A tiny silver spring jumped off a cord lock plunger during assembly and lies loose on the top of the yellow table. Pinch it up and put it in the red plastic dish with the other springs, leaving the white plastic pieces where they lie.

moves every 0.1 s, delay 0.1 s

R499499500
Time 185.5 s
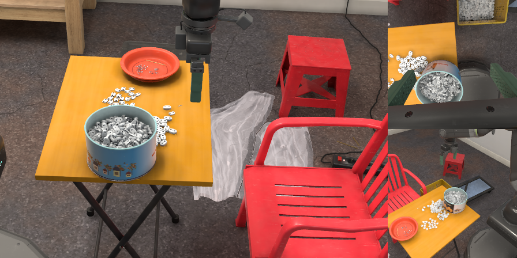C539 R513680503500600500500500400110e430581493

hold
hold
hold
R499500500
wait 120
R499501505500499500460
R499504512500498500460
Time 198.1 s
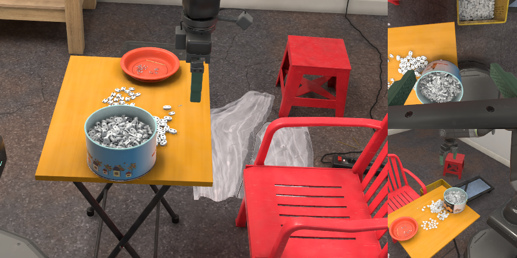C539 R513681503500600500500500400110e430581493

R498508522500496500460
R497511531500494500460
R496515538500493500460
R496519543500493500460
R496521545500492499460
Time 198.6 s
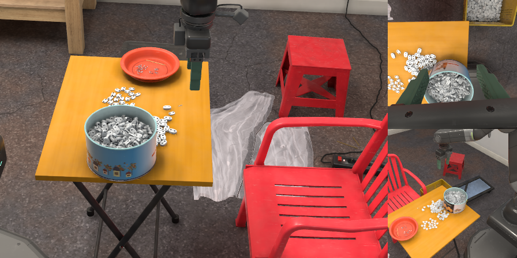C539 R512686516499600500509500400070e432584499

R496522545501491499460
R495523544501492500470
R496525543501492500500
R496527541500492500500
R496529540500492500500
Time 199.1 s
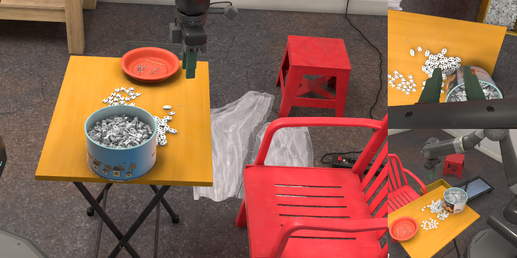C539 R510699541500600500524500403023e436591513

R497531539501491500500
R497533536501491500500
R497535533501492500500
R497538531501492499500
R497541527500492499500
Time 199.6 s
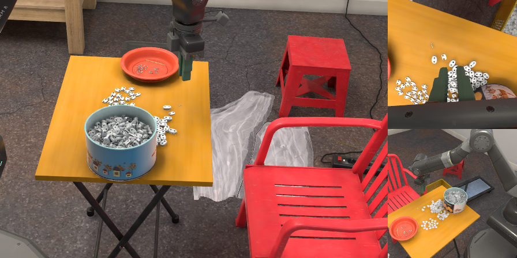C539 R508717562499600500539500408012e442603528

R497541523500492500500
R498538516501494500500
R499533510501497499500
R499524505
R499515502
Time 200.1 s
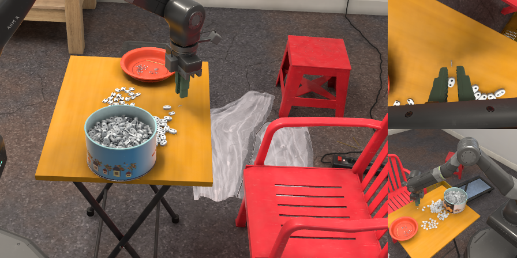C539 R507740574500600500550500413012e448620540

R499506500
hold
hold
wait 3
R499498499
hold
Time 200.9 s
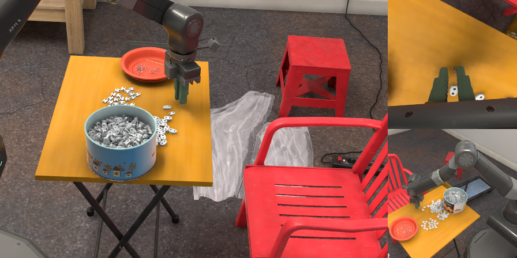C539 R507743574500600500550500413012e448621540

hold
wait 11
R499500498
R499503497
R499504497
R499504498
